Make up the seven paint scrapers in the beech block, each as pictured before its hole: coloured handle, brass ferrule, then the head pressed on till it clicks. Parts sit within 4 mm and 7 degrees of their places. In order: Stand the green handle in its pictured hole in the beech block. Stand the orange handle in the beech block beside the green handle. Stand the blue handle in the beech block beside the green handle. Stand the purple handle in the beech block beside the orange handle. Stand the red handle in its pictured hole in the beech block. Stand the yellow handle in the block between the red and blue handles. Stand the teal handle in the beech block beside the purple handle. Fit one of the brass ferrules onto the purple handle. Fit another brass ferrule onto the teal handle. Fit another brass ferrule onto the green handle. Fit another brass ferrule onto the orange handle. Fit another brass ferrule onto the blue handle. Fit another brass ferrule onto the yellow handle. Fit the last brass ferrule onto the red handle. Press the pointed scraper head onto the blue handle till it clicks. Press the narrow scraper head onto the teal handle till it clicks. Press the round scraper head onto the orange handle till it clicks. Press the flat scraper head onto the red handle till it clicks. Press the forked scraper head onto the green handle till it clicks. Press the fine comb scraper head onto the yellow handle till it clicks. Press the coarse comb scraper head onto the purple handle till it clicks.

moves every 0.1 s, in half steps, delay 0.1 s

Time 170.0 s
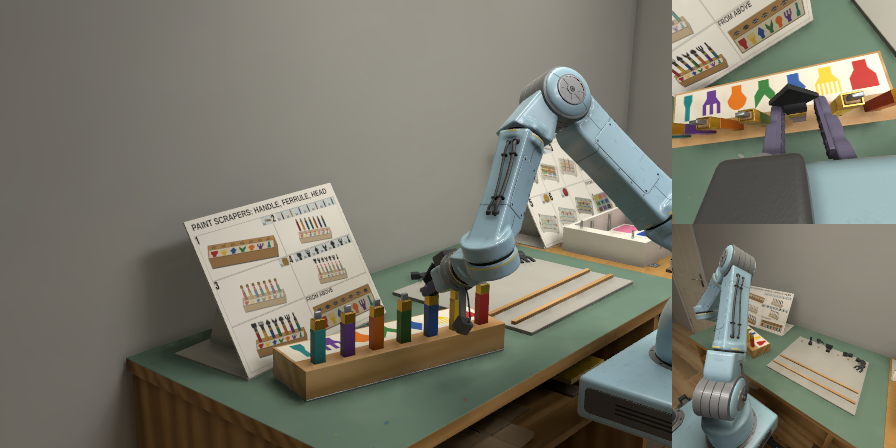C515 R540634634457557570585500552030e596551648

R518468460
R525458447
R531454441
R529456463500498500500e529476487
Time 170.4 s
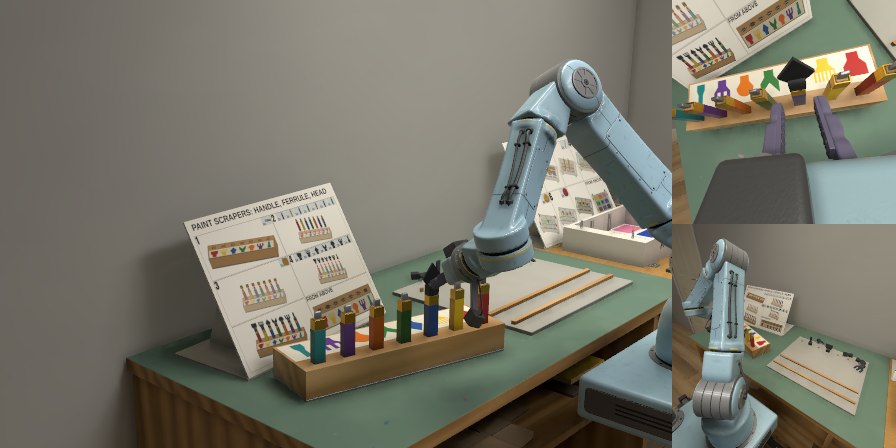C515 R546625623457557570585501552030e601546642

R525462506496494500500
R517474549492490501500e558462543
R509486571486484499500e576454543
R504496580484482500500e588452536
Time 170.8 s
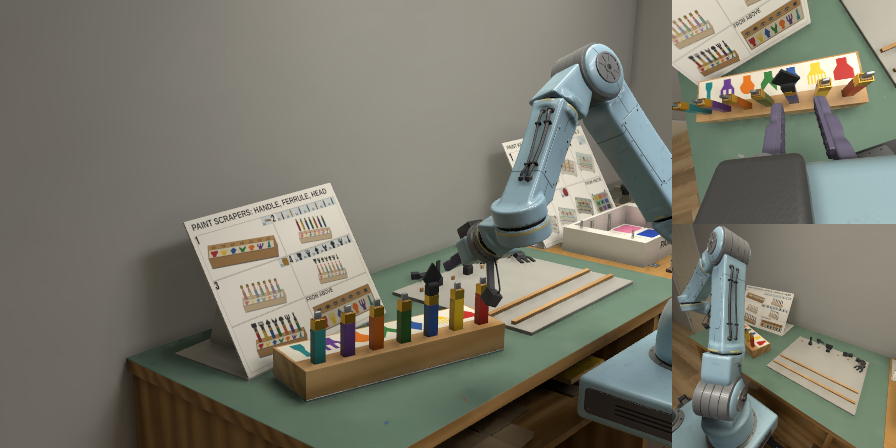C515 R549620630451561563581504559030e613538648

R504500584482482500500e591458526
R504504584482482498500e581468528
R504506586482484496500
R505510592482484496500
